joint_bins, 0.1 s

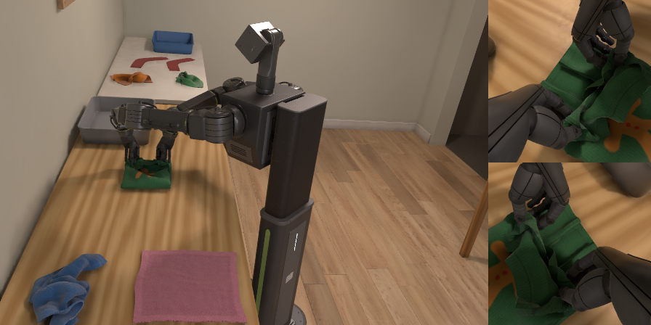R joints 81 12 -105 85 -103 60 -76, 475 78 50, -44 43 -79, 79 -24 -57, 1, tips 14 36 103, 19 50 105, 3 50 105, -11 45 102, -23 46 91. L joints 83 18 -109 49 111 -75 -35, 558 161 50, -44 43 -79, -27 78 57, 3, tips 15 -35 103, 17 -51 105, 4 -50 104, -11 -45 103, -23 -47 92. Torso joints 730. Base. Camera -803 1256 964, 52 -72 -46, -78 -62 10

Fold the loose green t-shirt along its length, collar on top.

127 129 129 125 132 128 122 1 128 128 128 128 128 128 128 128 128 128 128 128 128 128 128 128 124 124 122 133 129 125 0 128 128 128 128 128 128 128 128 128 128 128 128 128 128 128 128 128 128 128
